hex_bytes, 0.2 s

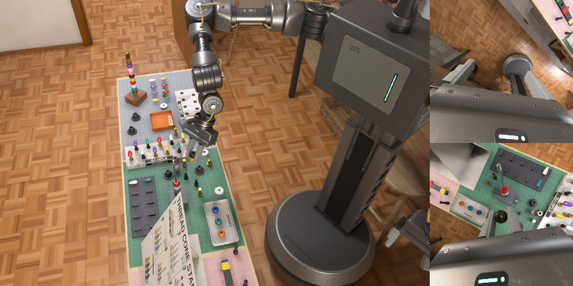R -78 968 815, -30 88 -36, -77 0 64, 24. L 424 758 347, 0 100 0, -63 0 78, 110. Camera 1160, 0 74 67, 100 0 0

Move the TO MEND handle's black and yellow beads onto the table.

6207C994A7B6802884FFF800800800800800800000
